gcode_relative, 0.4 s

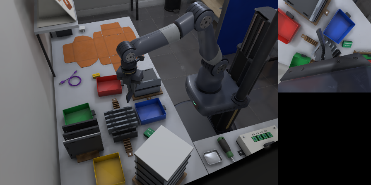R 547 101 171, -5 3 -100, -81 58 6, 7. Base. Camera 686 800 969, -16 -64 -76, -97 25 -1

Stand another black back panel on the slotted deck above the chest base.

G91 G1 X-21.5 Y-86.9 Z1.4 A0.3 B-1.2 C19.5 S0.1
